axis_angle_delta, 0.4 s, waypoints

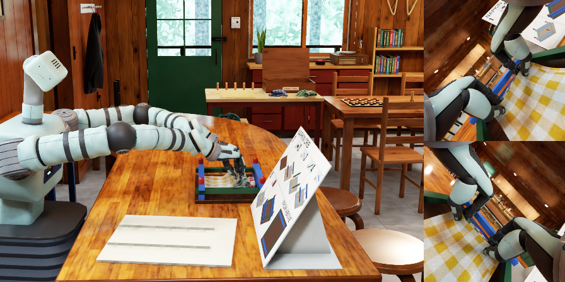R 735 48 1069, 35 12 -93, 89 26 37, 0, tips 13 28 105, 18 40 105, 4 40 106. L 728 130 1065, 36 -7 -93, -91 18 -37, 0, tips 14 -28 104, 18 -40 105, 4 -40 106. Base. Camera 695 -1695 1626, -3 97 -24, 100 3 0

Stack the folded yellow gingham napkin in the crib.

right position: 1.8 0.0 -0.7; rotation: -0.57 -0.62 0.54 1.3; thumb: 0.3 2.9 -1.4; index: -0.3 -1.8 -1.0; middle: 0.0 -1.1 -0.6
left position: 1.8 0.4 -0.9; rotation: 0.49 -0.74 0.46 0.9; thumb: 0.2 -2.8 -1.2; index: -0.3 2.0 -1.1; middle: 0.0 1.0 -0.6
base: 0.0 0.0 0.0
